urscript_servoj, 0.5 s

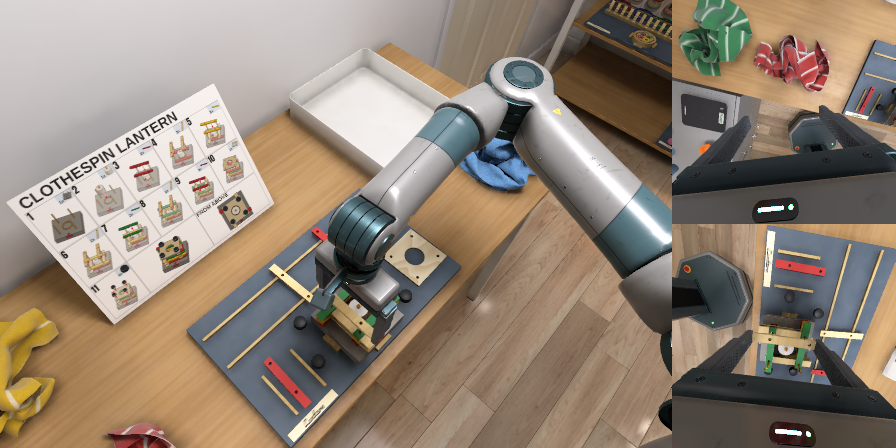R joints 95 48 -95 120 -88 87 5, 522 -224 132, 0 0 -100, 92 -38 0, 114. L joints 111 35 -98 81 -74 97 -135, 677 244 304, 0 0 -100, 0 -100 0, 128. Torso joints 728. Base. Camera 444 99 898, 18 -52 -83, -93 -37 3
servoj([1.6564, 0.8316, -1.6558, 2.0916, -1.5352, 1.5218, 0.0796]) # right
rq_move(28) # right
servoj([1.9417, 0.6125, -1.7065, 1.4063, -1.2872, 1.6975, -2.3490]) # left
rq_move(0) # left
set_torso([0.728])
set_base([0.000, 0.000, 0.0000])

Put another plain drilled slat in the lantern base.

servoj([1.6352, 0.8351, -1.6649, 2.0956, -1.5602, 1.5073, 0.0813]) # right
rq_move(48) # right
set_base([0.000, 0.000, -0.0004])
